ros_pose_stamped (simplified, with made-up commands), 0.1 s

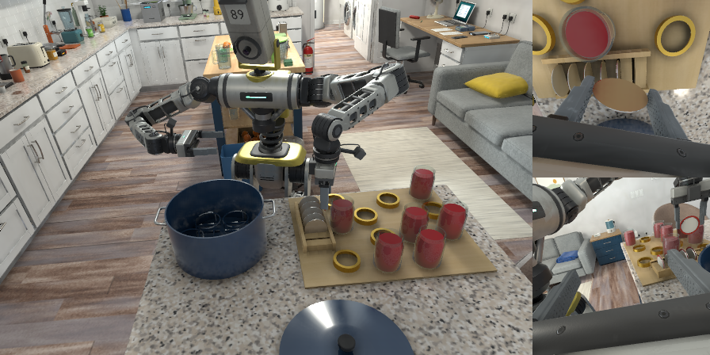R 298 -92 1130, -17 99 0, 99 17 0, 110. L 472 286 1071, 0 0 -100, 100 0 0, 66. Base. Camera 1315 364 1664, -82 -24 -53, -24 97 -7
right_pose: {position: {x: 0.2977, y: -0.0922, z: 1.1303}, orientation: {x: -0.455, y: -0.542, z: -0.455, w: 0.540}}
right_gripper: {position: 0.1100}
left_pose: {position: {x: 0.4716, y: 0.2859, z: 1.0707}, orientation: {x: -0.708, y: -0.706, z: -0.003, w: 0.000}}
left_gripper: {position: 0.0658}
base: {forward: 0.0000, left: 0.0000, turn_left: 0.000}

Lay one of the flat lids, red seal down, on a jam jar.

right_pose: {position: {x: 0.2975, y: -0.0922, z: 1.1303}, orientation: {x: -0.455, y: -0.542, z: -0.455, w: 0.540}}
left_pose: {position: {x: 0.4486, y: 0.2945, z: 1.0717}, orientation: {x: -0.531, y: -0.847, z: -0.003, w: 0.001}}
left_gripper: {position: 0.0619}
